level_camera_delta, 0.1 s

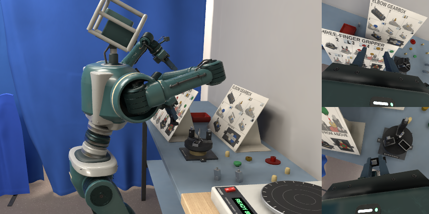R 71 409 1519, 41 87 29, 59 0 -81, 19. L 72 208 1774, 69 70 18, 26 -1 -97, 50. Base. Camera 580, 1 23 97, 100 -3 0

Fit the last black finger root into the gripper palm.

R505483497500480500481 L500500500 B500500500
